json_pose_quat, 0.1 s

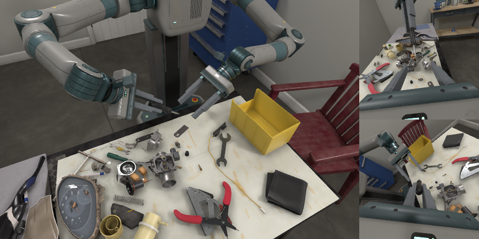R 594 -353 273, -9 72 -69, 70 -44 -55, 19. L 567 -224 189, 9 -86 -50, -99 -11 0, 80. Camera 1120 -538 815, -60 30 -74, 44 90 1
{"right": {"position": [0.594, -0.353, 0.273], "rotation": [0.377, -0.843, -0.369, -0.109], "gripper": 0.019}, "left": {"position": [0.567, -0.224, 0.189], "rotation": [0.335, 0.645, -0.579, 0.369], "gripper": 0.080}}

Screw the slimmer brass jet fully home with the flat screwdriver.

{"right": {"position": [0.606, -0.355, 0.272], "rotation": [0.313, -0.801, -0.489, -0.148], "gripper": 0.000}, "left": {"position": [0.601, -0.231, 0.149], "rotation": [0.323, 0.659, -0.567, 0.374]}}
